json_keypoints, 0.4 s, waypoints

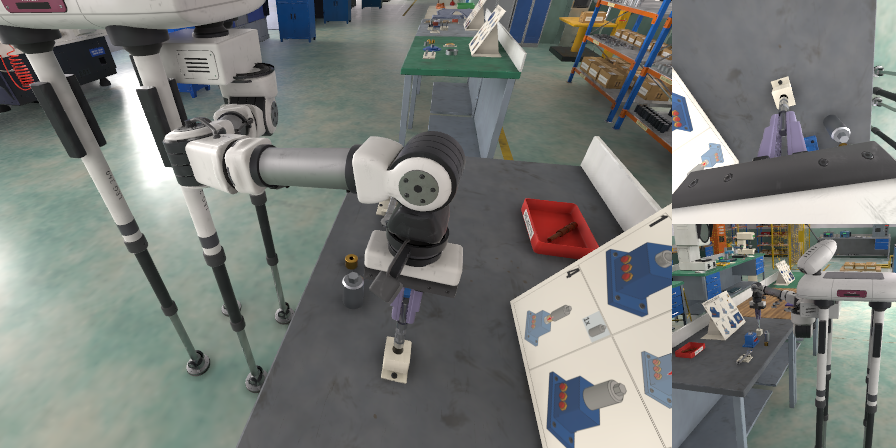R 654 -460 131, 0 0 -100, -100 9 0, 9. Base. Camera 636 -769 520, -19 77 -61, 97 22 -3
{"arm": {"points": [654.6, -459.8, 250.7, 668.5, -460.9, 130.7, 639.8, -458.3, 130.8]}, "base": [0.0, 0.0, 0.000]}

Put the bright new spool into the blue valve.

{"arm": {"points": [654.1, -426.6, 311.7, 663.9, -426.3, 191.7, 643.9, -426.7, 191.7]}, "base": [0.0, -0.1, 0.000]}
